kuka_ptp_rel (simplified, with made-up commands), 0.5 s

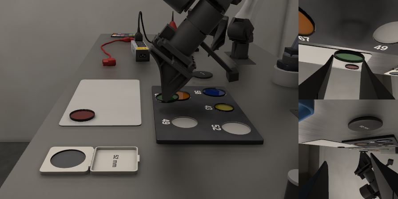R joints 41 -38 159 0 78 -19, 262 -98 75, 50 70 -51, -86 48 -17, 75. L joints 13 -7 132 18 93 5, 386 232 54, 59 -8 -80, 11 99 -1, 50. Camera 452 859 287, -4 -93 -37, -100 3 2

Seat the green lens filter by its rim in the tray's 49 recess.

L: PTP_REL {A1 -8.95, A2 -8.89, A3 9.72, A4 0.84, A5 -1.96, A6 -3.12}
L: GRIP(48.9)
